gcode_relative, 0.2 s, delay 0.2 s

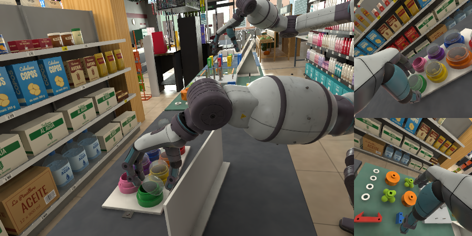R 763 58 272, 0 0 -100, 100 0 0, 119, tips 21 -14 152, 30 130 154, 6 130 155. L 541 987 62, 14 13 -98, -93 -33 -17, 58, tips 22 -19 153, 30 -97 154, 6 -97 155. Base. Camera 179 1320 402, 58 -73 -35, -80 -58 -12

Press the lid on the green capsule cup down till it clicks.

T2 G91 G1 X0.7 Y-0.9 Z0.1 A0.1 B-0.5 C0.0 S54.4
T2 M100 (thumb) -0.1 -2.9 0.0
T2 M100 (index) 0.0 3.2 0.0
T2 M100 (middle) 0.0 3.4 -0.1
